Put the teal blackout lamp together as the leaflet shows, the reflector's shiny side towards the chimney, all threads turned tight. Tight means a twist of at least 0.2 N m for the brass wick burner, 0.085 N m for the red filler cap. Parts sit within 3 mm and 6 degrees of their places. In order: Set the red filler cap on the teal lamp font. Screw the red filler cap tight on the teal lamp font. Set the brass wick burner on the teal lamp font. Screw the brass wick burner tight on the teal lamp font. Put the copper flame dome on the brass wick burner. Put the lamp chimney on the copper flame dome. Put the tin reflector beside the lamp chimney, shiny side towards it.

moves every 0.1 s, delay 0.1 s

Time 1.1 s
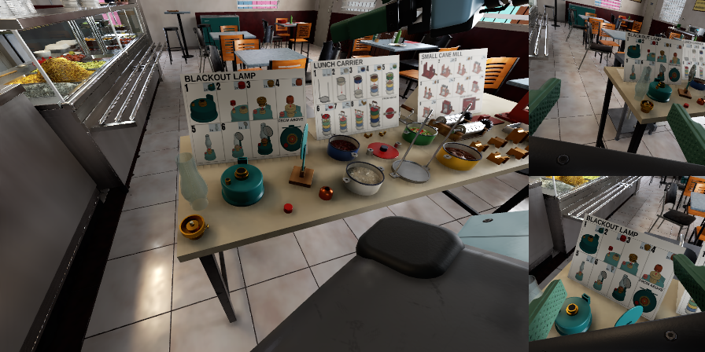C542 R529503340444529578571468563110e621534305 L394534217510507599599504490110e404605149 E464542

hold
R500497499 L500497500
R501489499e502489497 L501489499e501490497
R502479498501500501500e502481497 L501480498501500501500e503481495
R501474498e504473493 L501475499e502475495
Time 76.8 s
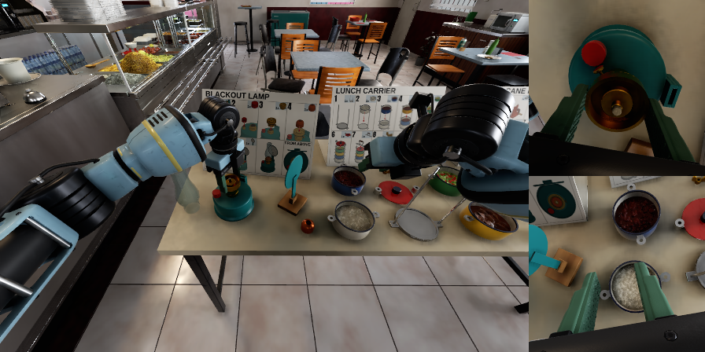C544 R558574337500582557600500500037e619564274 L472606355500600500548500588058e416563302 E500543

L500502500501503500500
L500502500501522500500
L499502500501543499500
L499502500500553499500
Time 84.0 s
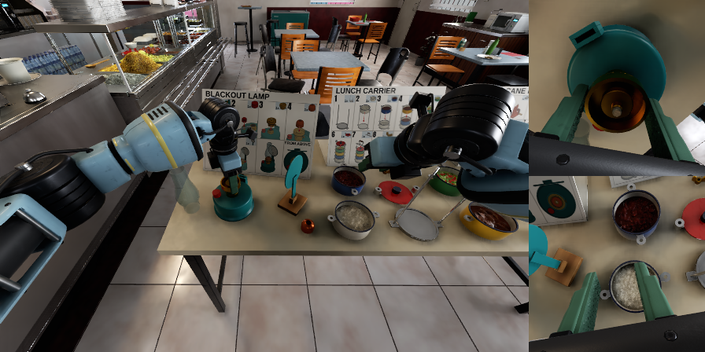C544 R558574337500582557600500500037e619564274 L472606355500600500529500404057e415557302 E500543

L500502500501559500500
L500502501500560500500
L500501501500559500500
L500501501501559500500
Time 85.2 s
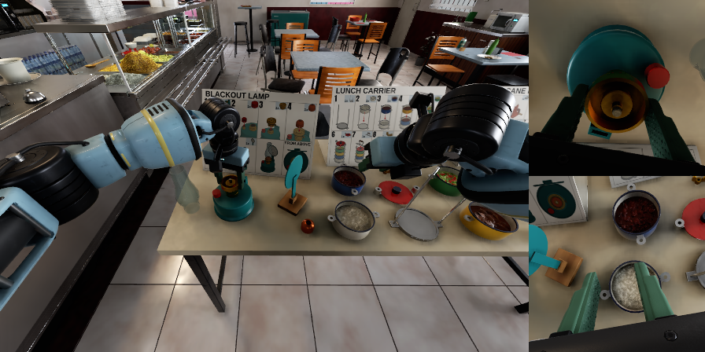C544 R558574337500582557600500500037e619564274 L472607355500600501406499533058e414553303 E500543

hold
hold
hold
L500500500500495499500
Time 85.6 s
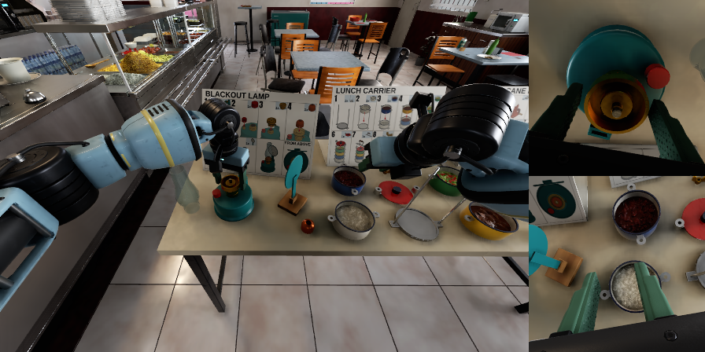C544 R558574337500582557600500500037e619564274 L472607355499600501406499534069e414553303 E500543

L500500500500475499500
L500500500500453500500
L500499500500443500500
L500499500500441500500
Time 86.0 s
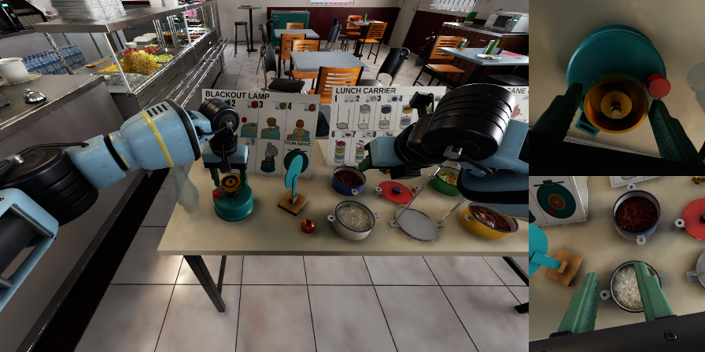C544 R558574337500582557600500500037e619564274 L472607355500600501400500497069e414554303 E500543

L500500500500441500500
L500500500500442500500
L500500500500441500500
L500500500500441500500
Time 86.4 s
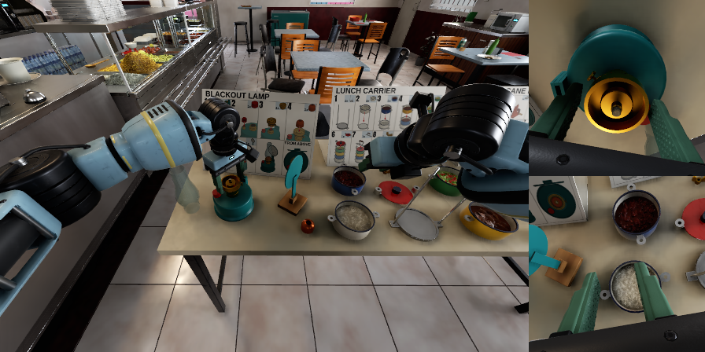C544 R558574337500582557600500500037e619564274 L472607355500600500439500420069e414555303 E500543

L500500500500441500500
L500500500500441500500
L500500500500441500500
L500501500500441500500
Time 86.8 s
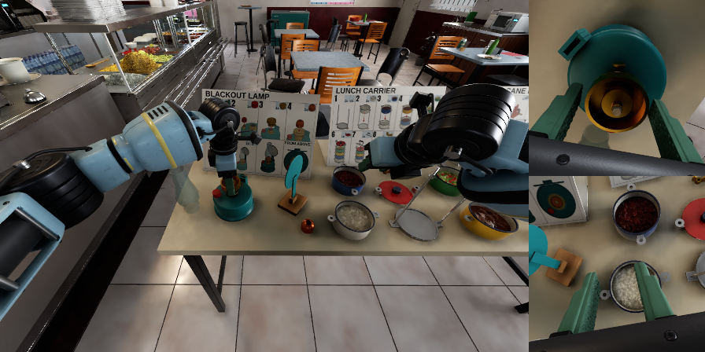C544 R558574337500582557600500500037e619564274 L472606355500600500524500403069e414556302 E500543

L500501500500441500500
L500500500500441500500
L500500500500441500500
L500500500500440500500
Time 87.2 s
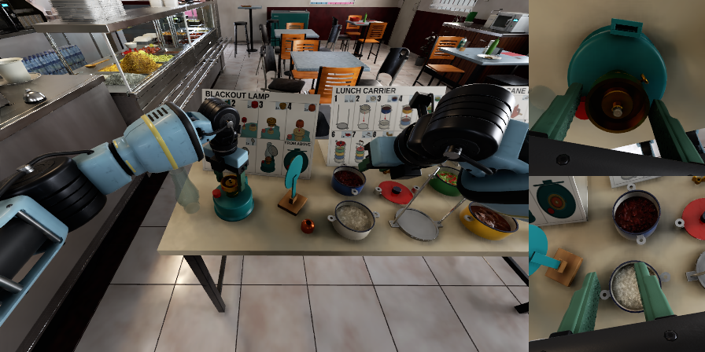C544 R558574337500582557600500500037e619564274 L472607355500600500591500458069e415558302 E500543

L500500500500440500500
L500500500500441500500
L500500500500441500500e503509499
L500500500500441500500
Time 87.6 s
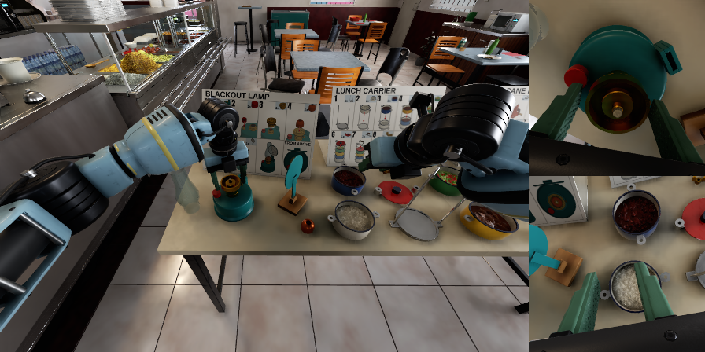C544 R558574337500582557600500500037e619564274 L472607355501600500594499534069e415560302 E500543

L500501500500441500500
L500501500500446501460
L501500500500465500460
L501499500500488500460
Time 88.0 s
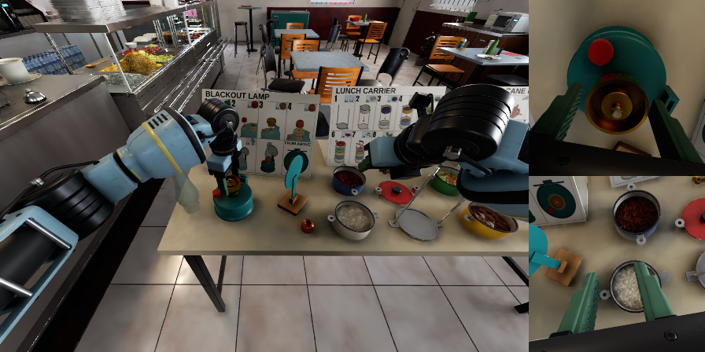C544 R558575337500582557600500500037e619564274 L472607355500600501523499597062e416564301 E500543

L500499500500498500490
L500500500500504500490
L500500500500525500490
L500501500500548500500
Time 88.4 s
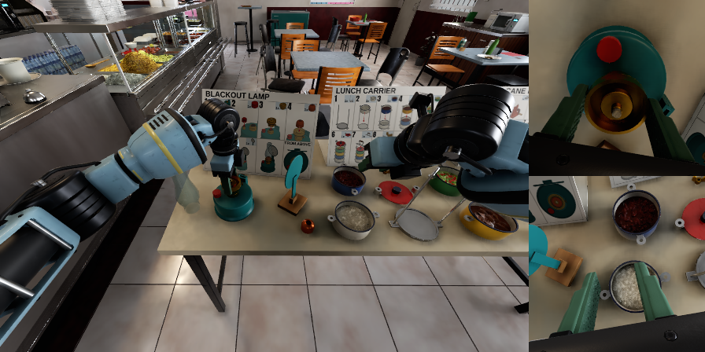C544 R558574337500582557600500500037e619564274 L472607355500600501515499599058e416564301 E500543

L500501500500558500500
L500501500500559500500
L500501499500559500500
L500501499500559500500
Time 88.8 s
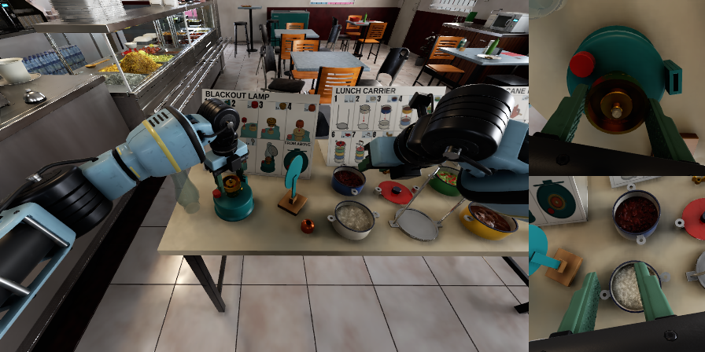C544 R558575337500582557600500500037e619564274 L472607355500600500581499559058e415562302 E500543

L499501499500559500500
L499501500500559500500
L499501500500559500500
L499501500500560500500
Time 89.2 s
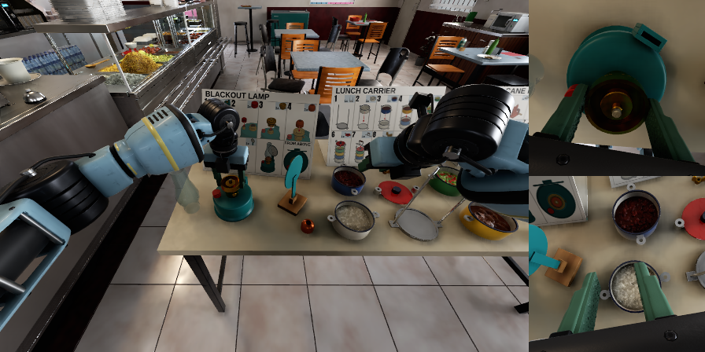C544 R558575337500582557600500500037e619564274 L472607355500600500597500474058e415559302 E500543

L499501500500559500500
L499501500500559500500
L499501500500559500500
L499501501500559500500
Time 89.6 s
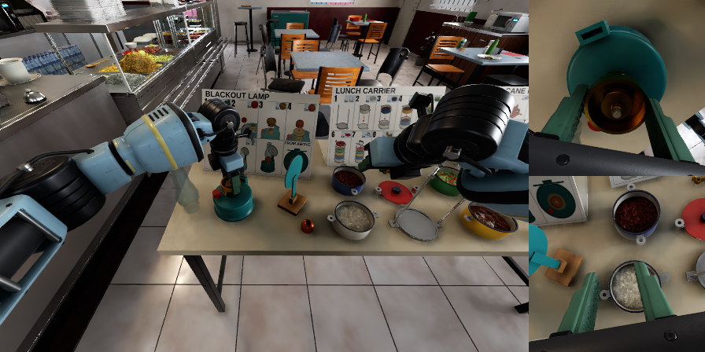C544 R558575337500582557600500500037e619564274 L472607355500600500540500408058e415557302 E500543

L499501501500559500500
L499501501500559500500
L499501501500559500500
L499501501500559500500
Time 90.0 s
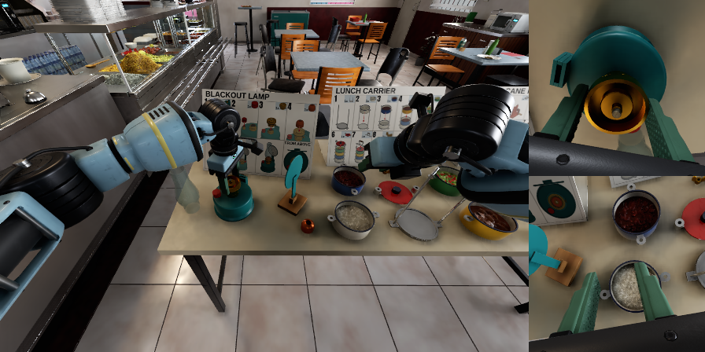C544 R558574338500582557600500500037e619564275 L472607355500600500453500412058e414556303 E500543

L499501501500559500500
L499501501500559500500
L499501502500559500500
L500501502500556500500
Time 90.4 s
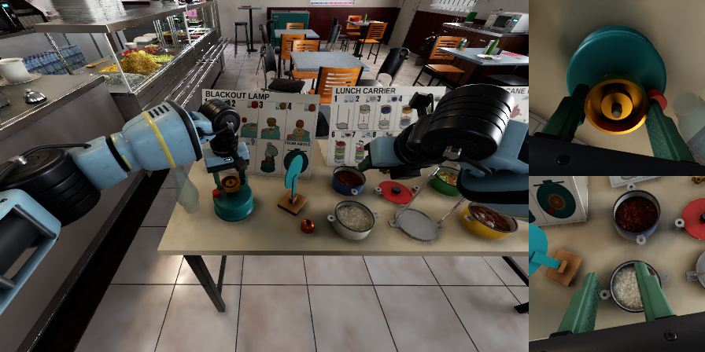C544 R558574338500582557600500500037e619564275 L472607355500600500402500480058e414554303 E500543

L500501501500535500500
hold
hold
hold
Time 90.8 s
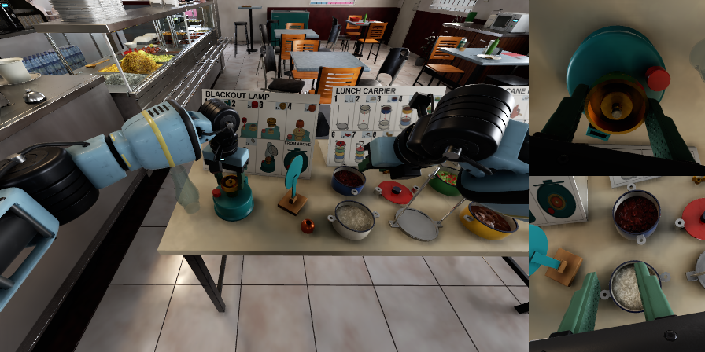C544 R558574337500582557600500500037e619564274 L472607355500600500406500533058e414554303 E500543

L501501500500500500511
hold
hold
hold
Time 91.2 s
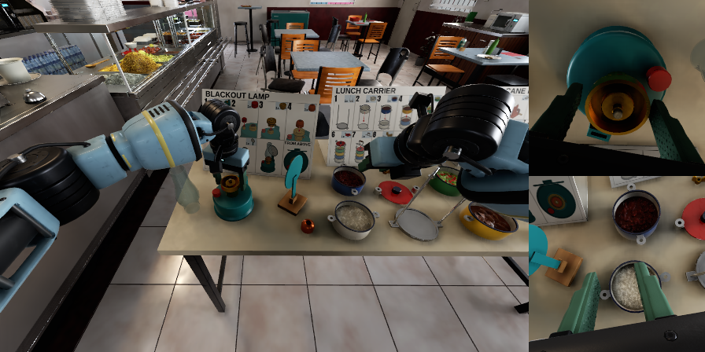C544 R558575337500582557600500500037e619564274 L472608355500600500406500534069e414554303 E500543

L500499500500487500500
L500499500500465500500
L500500500500449500500
L500500500500444500500
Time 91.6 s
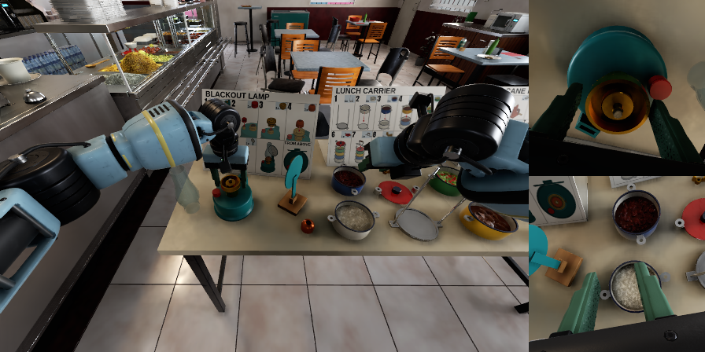C544 R558574337500582557600500500037e619564274 L472607355500600500400500499069e414554303 E500543

L499500500500443500500
L499500500500442500500
L500500500501441500500
L500499500501441500500
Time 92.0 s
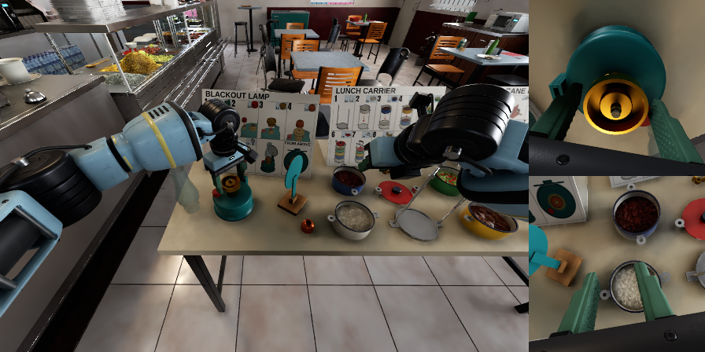C544 R558574337500582557600500500037e619564274 L472607355500600500436500423069e414555303 E500543

L500500500500441500500
L500500500500441500500
L500501500500441500500
L500500500500440500500
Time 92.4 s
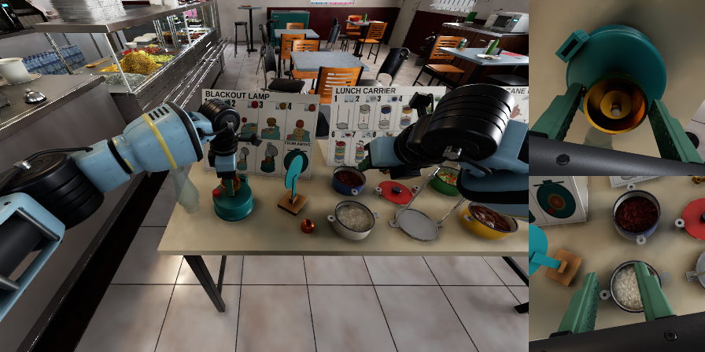C544 R558574337500582557600500500037e619564274 L472607355500600500520500402069e414556302 E500543

L500500500500441500500
L500500500500441500500
L500500500500441500500
L500500500500440500500
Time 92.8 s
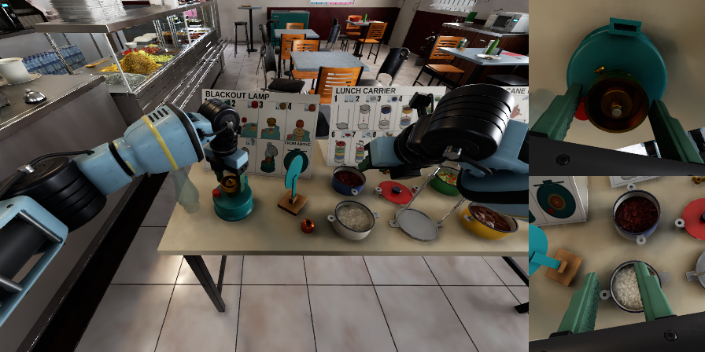C544 R558574337500582557600500500037e619564274 L472607355500600500589500454069e415558302 E500543

L500501500500440500500
L501500500500442500500
L501500500500441500500
L500500500500441500500
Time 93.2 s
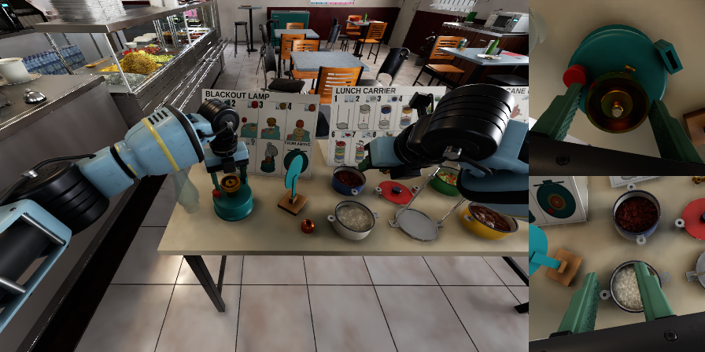C544 R558574337500582557600500500037e619564274 L472607355501600500591499542069e415560302 E500543

L500500500500441501500e503509499
L500500500500441500500
L500501500500450500460
L499500500500473500460
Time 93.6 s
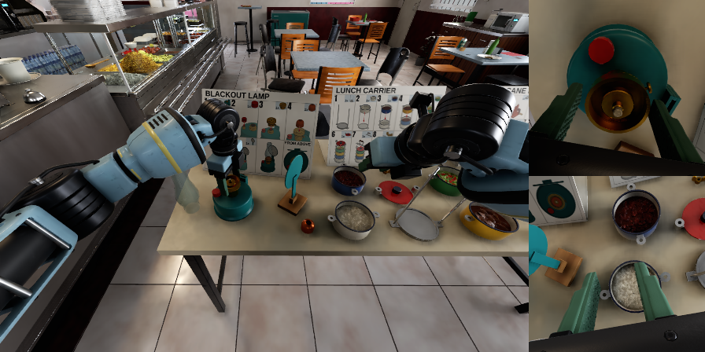C544 R558574337500582557600500500037e619564274 L472607355501600501526499597069e416563301 E500543

L500500500500492500460
L500500500500500500490
L500500500500509500490
L500501500500531500490
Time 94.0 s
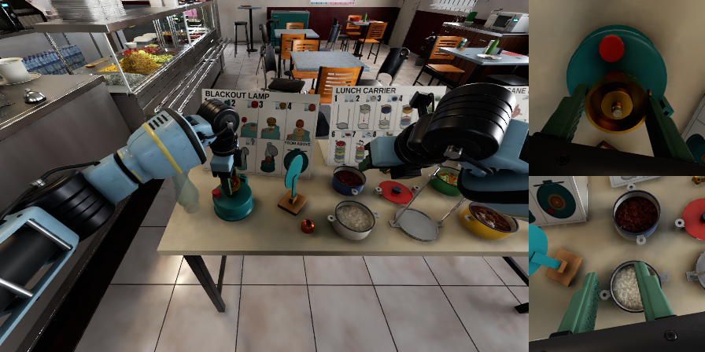C544 R558574337500582557600500500037e619564274 L472607355500600501513499599058e416564301 E500543

L500502500500550500500
L500502500500557500500
L500502500500558500500
L500502500500558500500
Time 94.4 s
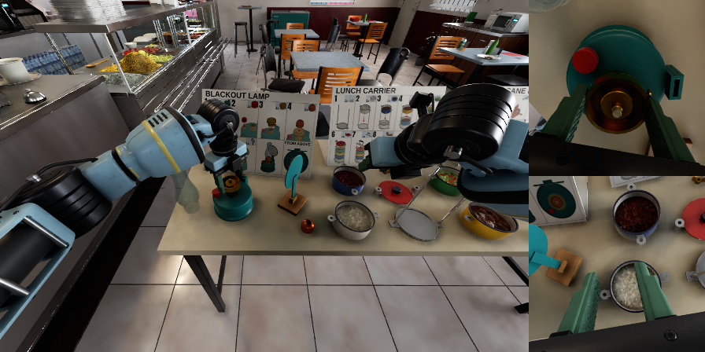C544 R558574337500582557600500500037e619564275 L472607355501600500576499565058e415562302 E500543

L500502500500557500500
L500502500500558500500
L500502500500557500500
L500502500500557500500
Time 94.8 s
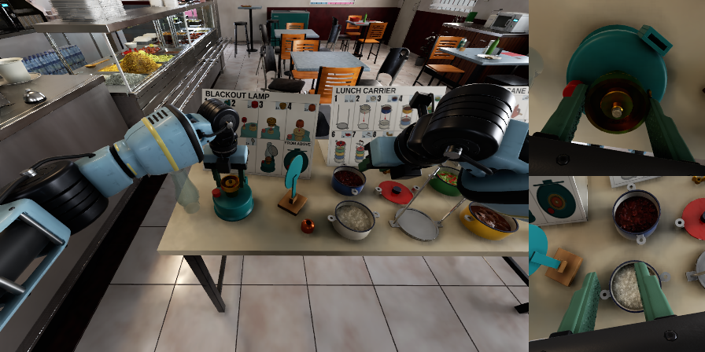C544 R558574337500582557600500500037e619564274 L472607355500600500599500483058e415560302 E500543

L500502500500558500500
L500502500500557500500
L500502500500557500500
L501503500500558500500
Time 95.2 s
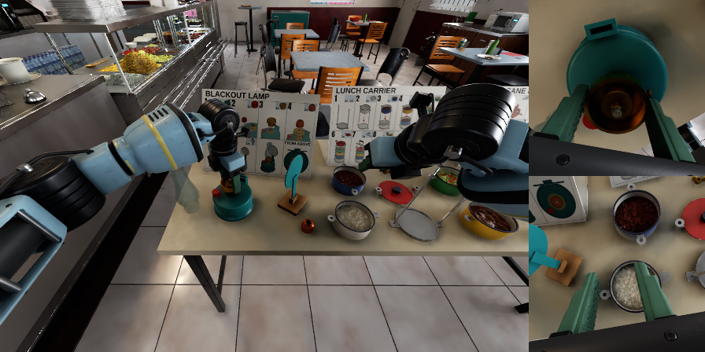C544 R558574337500582557600500500037e619564274 L472607355500600500551500414058e415558302 E500543

L501504500500558500500
L501506500500558500500
L500507500500557500500
L500508500500557500500
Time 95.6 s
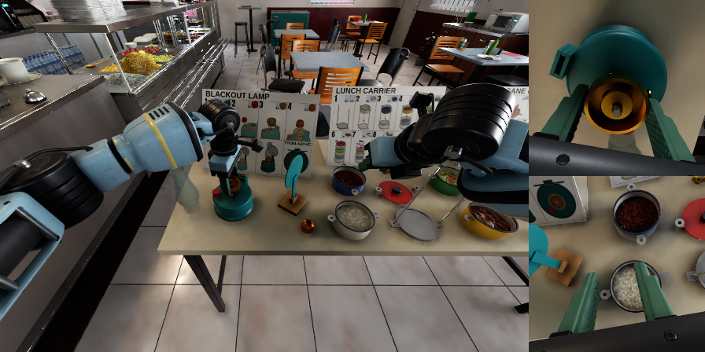C544 R558574337500582557600500500037e619564275 L472607355500600500477500403058e415556303 E500543

L500508500500557500500
L501509500500558500500
L501509500500558500500
L500509500500557500500
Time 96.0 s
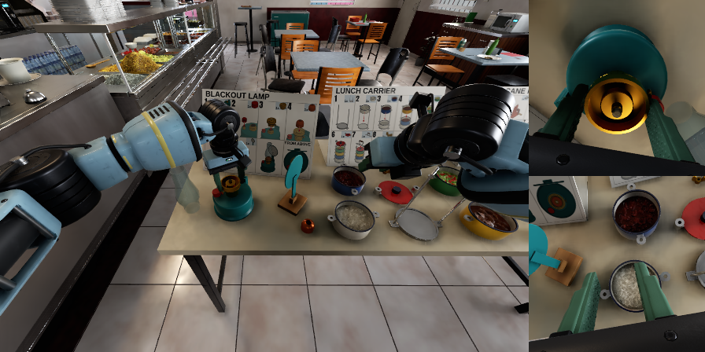C544 R558574337500582557600500500037e619564275 L472608355500600501406500465058e414555303 E500543

L500509500499549500500
L500509500499527500500
hold
hold
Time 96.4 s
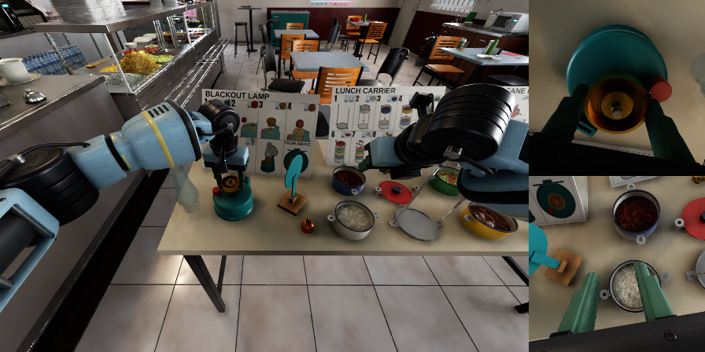C544 R558574337500582557600500500037e619564275 L472608355500600501402500519058e414554303 E500543

L500505499
L500501499500501500511
hold
hold
hold
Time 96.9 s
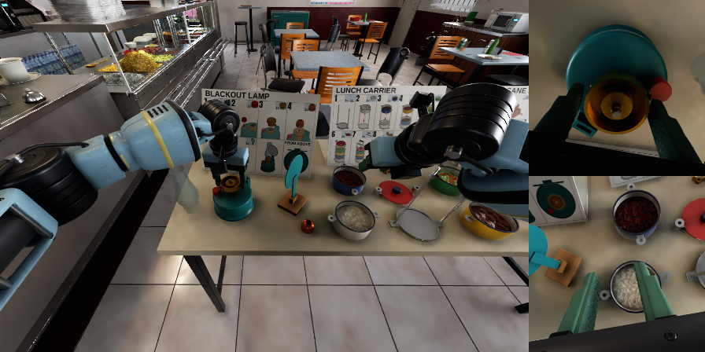C544 R558574337500582557600500500037e619563274 L472608355500600501402500519069e414554302 E500543

L500499500
L500500500
hold
hold
L500489500
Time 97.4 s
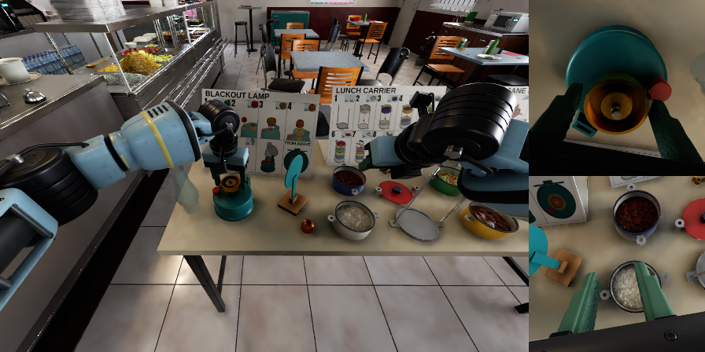C544 R558574337500582557600500500037e619563274 L472608355500600501402500520069e414554302 E500543

L501478499
L504476497502495499500
L509480495505488498500
L517483491509478494500
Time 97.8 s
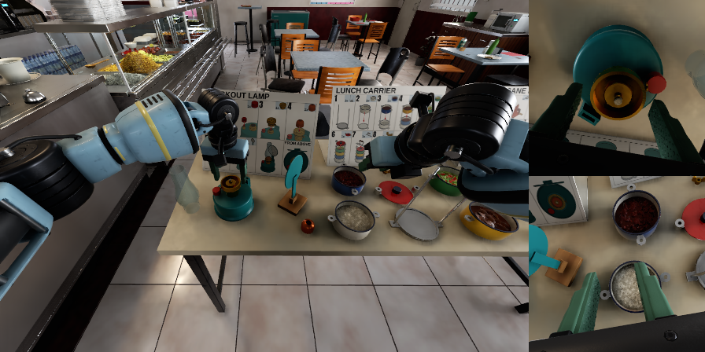C544 R558574337500582557600500500037e619563274 L472600354501600502401500517069e413550303 E500543

L523485487513468490500
L525489485513463487500
L526492486510461484497
L526496486507460482500
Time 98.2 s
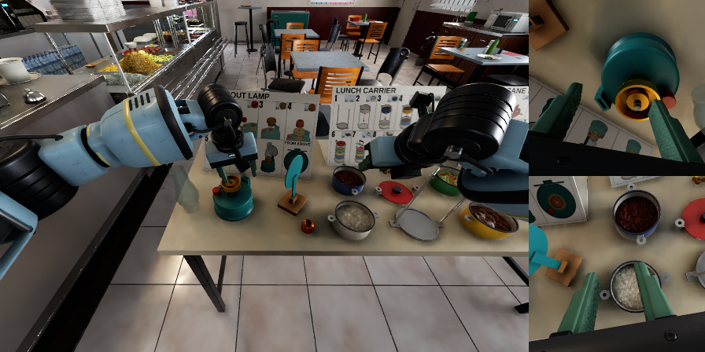C544 R558574337500582557600500500037e619564274 L481594349509597521404514475069e408550301 E500543

L524499486504460480500
L524502485501461479500
L523505485498461478500
L524508486495461478500
